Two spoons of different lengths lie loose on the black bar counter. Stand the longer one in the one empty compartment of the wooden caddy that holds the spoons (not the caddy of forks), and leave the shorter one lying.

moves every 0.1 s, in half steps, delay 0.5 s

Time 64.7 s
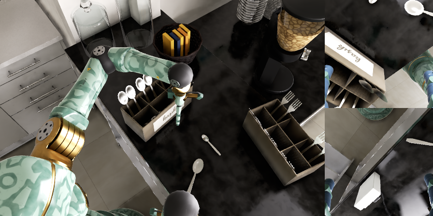C558 R501673274500600500516500599083t500451596i500549597e475639217 L504682362500600500485500401083t500550596i500451597e446649386

R497498497 L497498497
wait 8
Lt500499500i500501500
L500506494500494500500t500491499i500511497
L501514488501486502500t500488496i500512496
L506526479500476506500t500489494i500512493
L510540470500464508500t500491492i500512490
L514554460499452510500t500488491i500511491
L518566453498442514500t500490498i500512499
L520574447496434515500t500501499i500501498
L520576445494432515500t500498498i500500499
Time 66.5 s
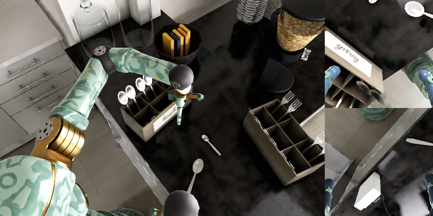C558 R501673274500600500516500599083t500451596i500549597e475639217 L505684360498600500492500400067t500539595i500462594e448648386

L520578445493430513500t500499497
L520578445491432512500e551514462
L518580445491436510500t500499499i500500499
L520580445490442508500
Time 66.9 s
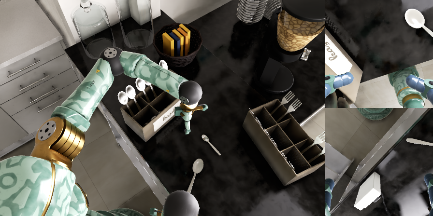C558 R501673274500600500516500599083t500451596i500549597e475639217 L508697352489599497528500404041t500527587i500475587e458647381

L517578451490452506500
L515570456493462504500
L511556466495474503500
L507538475498484501500
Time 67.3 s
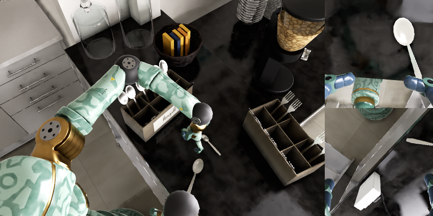C558 R501673274500600500516500599083t500451596i500549597e475639218 L514714340484597484571500430042t500527585i500474585e469651374

L501518488
L497504495
hold
hold
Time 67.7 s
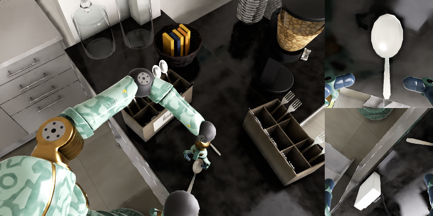C558 R501673274500600500516500599083t500451596i500549597e475639218 L518731330487595473590500457041t500526584i500475585e475658367

hold
hold
L497496497
L495496497
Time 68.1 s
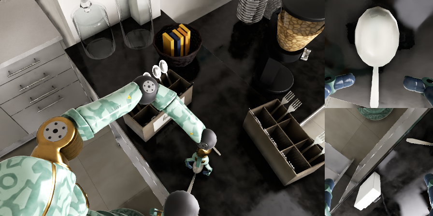C558 R501673274500600500516500599083t500451596i500549597e475639218 L519735328488595472592500461041t500526584i500475585e476660366

hold
L496496499
hold
hold
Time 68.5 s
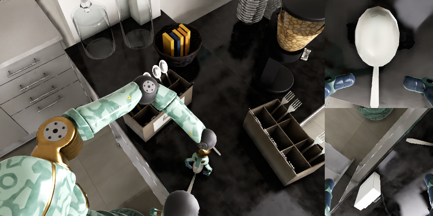C558 R501673274500600500516500599083t500451596i500549597e475639218 L519734328488595472592500461041t500526584i500475585e476660366

L496510499500498500500
L494520498
L494522498
L496520499
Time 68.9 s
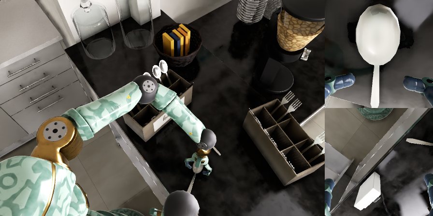C558 R501673274500600500516500599083t500451596i500549597e475639218 L519734328488595472592500461041t500526584i500475585e476659366

L499516498
L497510497
hold
hold
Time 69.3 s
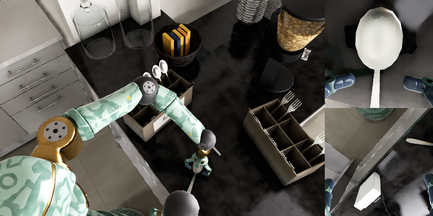C558 R501673274500600500516500599083t500451596i500549597e475639218 L518737328488595472592500462041t500526584i500475585e477661365

Lt500495500i500505500
hold
hold
Li500504501
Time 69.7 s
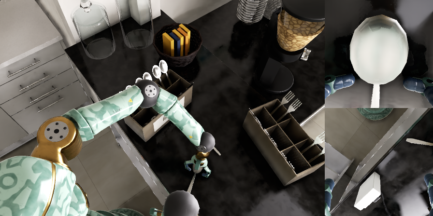C558 R501673274500600500516500599083t500451596i500549597e475639218 L518740328488595472592500462041t500526584i500475584e477663364

Lt500499501i500504501
Lt500498501i500505501
L499500498t500502500i500501500
Lt500498499i500507498
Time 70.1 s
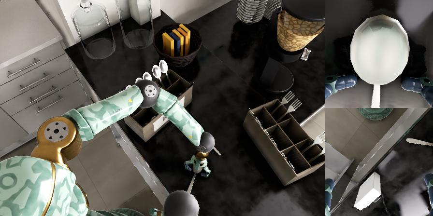C558 R501673274500600500516500599083t500451596i500549597e475639218 L518740328488595472592500462034t500522584i500478584e477663364

Lt500494497i500512494
Lt500491497i500515493
Lt500491497
Lt500489496i500515493
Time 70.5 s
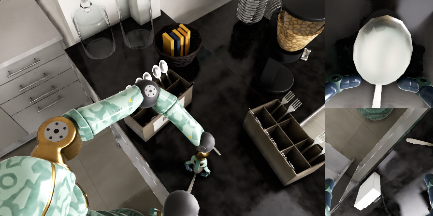C558 R501673274500600500516500599083t500451596i500549597e475639218 L518740328488595472592500462030t500521584i500480585e477663364

hold
hold
L496492499
L496482499
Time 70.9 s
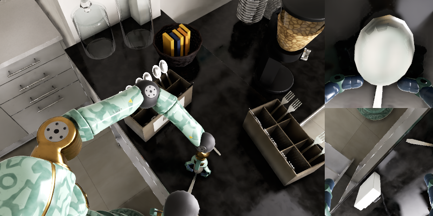C558 R501673274500600500516500599083t500451596i500549597e475639218 L518740328488595472592500462028t500521583i500482584e477663364

L496466499t500491497i500514494
L496450499t500495498i500509497
L495434503501504498500t500496499i500508498
L492424508503510497500e487460519
L489418520507522496500t500495498e487456517
L484414531512534495500i500507498
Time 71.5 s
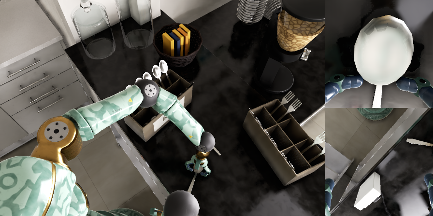C558 R501673274500600500516500599083t500451596i500549597e475639218 L518738328488595472592500462028t500520584i500482584e476661365

L480410538515542491500
R496500499 L479406542515546489500
L478404544514548487500
L478404546514548487500
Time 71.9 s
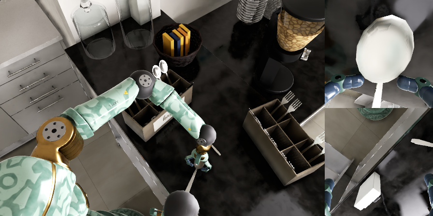C558 R501673274500600500516500599083t500450596i500549597e475639218 L517724330488596474590500457028t500521585i500483584e473653370

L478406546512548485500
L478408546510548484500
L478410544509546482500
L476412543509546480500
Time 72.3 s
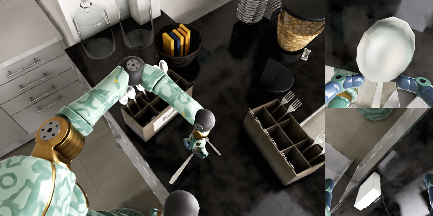C558 R501673274500600500516500599083t500451596i500549597e475639218 L514705339489599488573500431028t500521585i500483585e465646377

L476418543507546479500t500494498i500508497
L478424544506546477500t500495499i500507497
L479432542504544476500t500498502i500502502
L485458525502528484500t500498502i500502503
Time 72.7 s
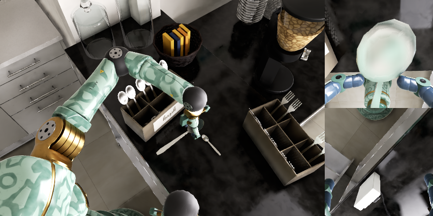C558 R501673274500600500516500599083t500451596i500549597e475639218 L510686349498600498544500410028t500521585i500483585e455644383

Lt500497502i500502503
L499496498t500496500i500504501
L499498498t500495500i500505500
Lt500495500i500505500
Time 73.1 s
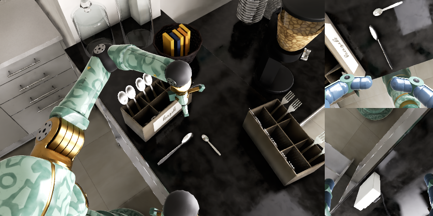C558 R501673274500600500516500599083t500451596i500549597e475639218 L506669359515599501512500401011t500513582i500492581e445647387

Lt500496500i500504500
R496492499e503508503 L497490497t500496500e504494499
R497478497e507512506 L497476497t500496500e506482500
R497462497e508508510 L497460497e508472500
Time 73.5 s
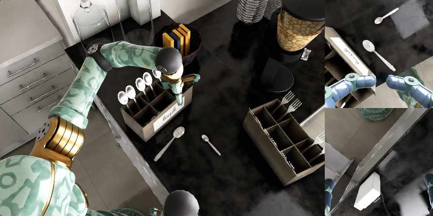C558 R501673274500600500516500599083t500451596i500549597e475639218 L505665361519598501503500400005t500510584i500494585e444647387

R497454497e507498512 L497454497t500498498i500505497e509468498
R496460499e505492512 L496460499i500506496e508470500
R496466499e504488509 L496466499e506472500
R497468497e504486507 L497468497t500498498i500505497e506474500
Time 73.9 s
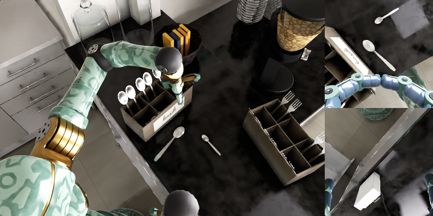C558 R501672274500600500516500599083t500450596i500549597e475640218 L505664361519598501504500400000t500506585i500497585e445646387

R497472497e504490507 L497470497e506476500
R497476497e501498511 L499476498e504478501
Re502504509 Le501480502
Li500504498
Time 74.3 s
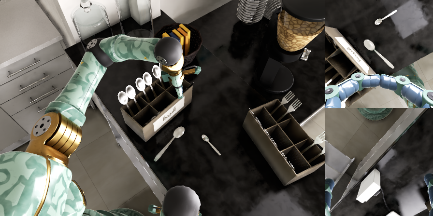C558 R501663274500600500516500599083t500450596i500549597e476639220 L505656361519598501504500400000t500505585i500498585e445639387

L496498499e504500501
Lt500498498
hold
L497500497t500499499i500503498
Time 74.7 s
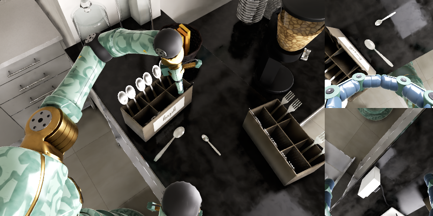C558 R501658274500600500516500599083t500450596i500549597e477638221 L505650361519598500504500400000t500505584i500498585e445635387

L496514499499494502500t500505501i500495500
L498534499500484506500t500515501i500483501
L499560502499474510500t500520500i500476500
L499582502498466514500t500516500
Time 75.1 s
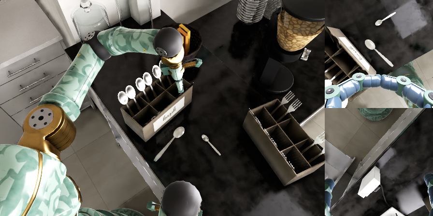C558 R501658274500600500516500599083t500450596i500549597e477638221 L505651361519598501504500400000t500505584i500498585e445635387

L499596504495460517500
L499604504494458517500t500502500i500496499
L499606504494458517500
L499604504494460515500
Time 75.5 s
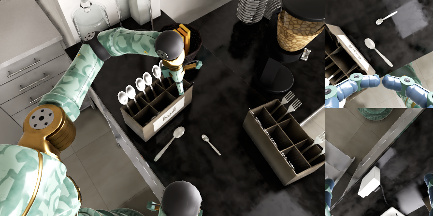C558 R501658274500600500516500599083t500450596i500549597e477638221 L505656361516599502511500401015t500515585i500490586e445636387

L497600505493462513500
L496596507493466511500
L494592507494472509500
L492586506494476507500
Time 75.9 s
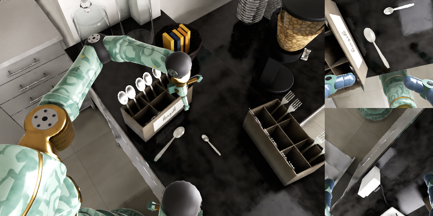C558 R501658274500600500516500599083t500450596i500549597e477638221 L505677363503600501540500408041t500527585i500475585e446639387

L491582504494480507500
L489578503495484505500
L488574505495486503500
L488572505497488503500
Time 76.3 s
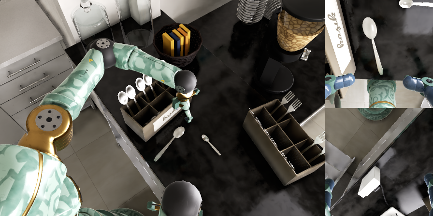C558 R501658274500600500516500599083t500450596i500549597e477638221 L505699364494600495562500422041t500526585i500475585e449643385

L488568505497490503500e521522485
L488562505498492501500
L489548503498494499500
L491532502
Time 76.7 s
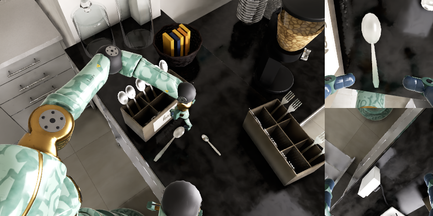C558 R501658274500600500516500599083t500450596i500549597e477638221 L504717366490599490573500431041t500526585i500475585e452648383

L494514500500498500500
hold
hold
L499500498
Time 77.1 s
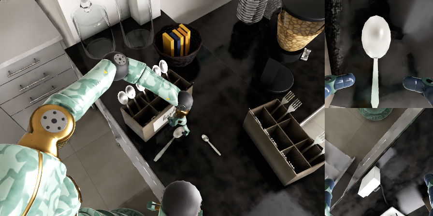C558 R501658274500600500516500599083t500450596i500549597e477638221 L502731367489599487578500437041t500526585i500475585e455652381

L499506498
L497514497
L497518497
L497518497
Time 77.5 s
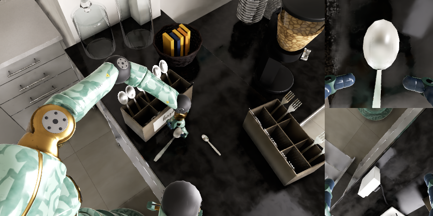C558 R501658274500600500516500599083t500450596i500549597e477638221 L501734367489598486578500438041t500526585i500475585e455653381

L497514497
L497512497
L496508499
L496504499
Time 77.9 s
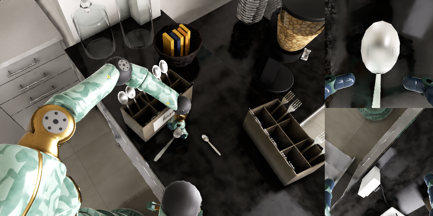C558 R501658274500600500516500599083t500450596i500549597e477638221 L501737367489598486578500438041t500526585i500475585e456655379

L498502499
L498502499i500499501
hold
Lt500495500i500505501
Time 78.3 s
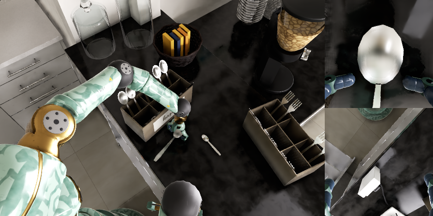C558 R501658274500600500516500599083t500450596i500549597e477638221 L501740367489598486578500438041t500526585i500475584e457657378

hold
hold
Li500505501
hold
Lt500498501i500504501
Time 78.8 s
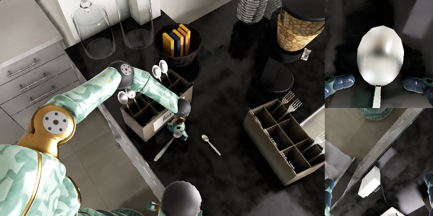C558 R501658274500600500516500599083t500450596i500549597e477638221 L501740367489598486578500438041t500526584i500475584e457657378

Lt500501500i500502500
Lt500497499i500508498
Lt500493497i500514494
Lt500491497i500515494
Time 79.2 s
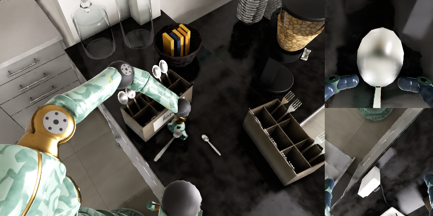C558 R501658274500600500516500599083t500450596i500549597e477638221 L501740367489598486578500438031t500521584i500479584e457657378

Lt500490497i500515494
hold
hold
hold
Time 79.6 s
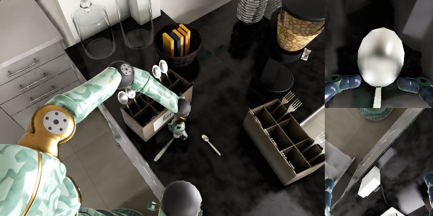C558 R501658274500600500516500599083t500450596i500549597e477638221 L501740367489598486578500438029t500521583i500481583e457657378

L497494497
L497488497
L497480497t500491497i500513494
L496476499t500494498i500509497
L496474499t500496498i500507497
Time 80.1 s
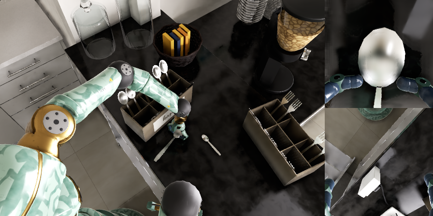C558 R501658274500600500516500599083t500450596i500549597e477638221 L501740367490598486578500438028t500520584i500482584e457657378

L497476497
L499484498t500495498
L499492498i500506498
hold
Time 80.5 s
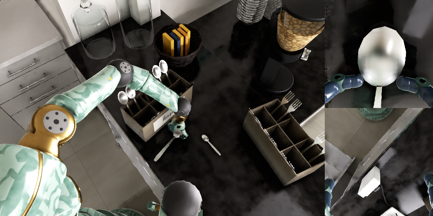C558 R501658274500600500516500599083t500450596i500549597e477638221 L501737367489598486578500438028t500520584i500482584e456655380

hold
L501490498
L506482500
L511476499
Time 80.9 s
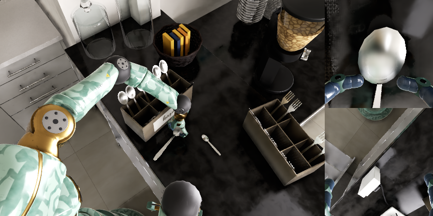C558 R501658274500600500516500599083t500450596i500549597e477638221 L501734367489598486578500438028t500521584i500482584e455654380

L513474499
L511474499
L511474499
L509478498
